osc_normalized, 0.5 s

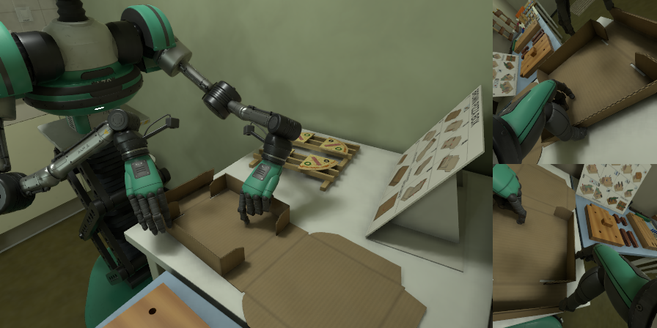R 412 -65 859, -3 13 -99, 90 -43 -8, 96, tips 14 -12 122, 20 97 126, 4 106 125, -13 107 121, -28 104 102. L 557 112 819, 1 7 -100, 0 100 7, 45, tips 13 -5 123, 15 -86 124, 6 -44 74, -10 -40 66, -21 -39 59. Base. Camera 968 -349 1317, -60 62 -50, 74 67 -4

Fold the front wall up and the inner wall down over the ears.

[0.257, 0.004, 0.038, 0.051, 0.117, -0.075, -0.97, 0.009, 0.003, 0.001, 0.002, 0.009, -0.001, 0.000, 0.000, 0.000, 0.000, 0.000, 0.000, 0.000, 0.000, 0.000, 0.000, 0.000, 0.000, 0.000, 0.000, 0.000, 0.39, 0.000, 0.000, 0.000, 0.000, -0.017, 0.004, 0.000, 0.000, 0.000, 0.000, 0.000, 0.000, 0.000, 0.000, 0.000, 0.000, 0.000, 0.000]
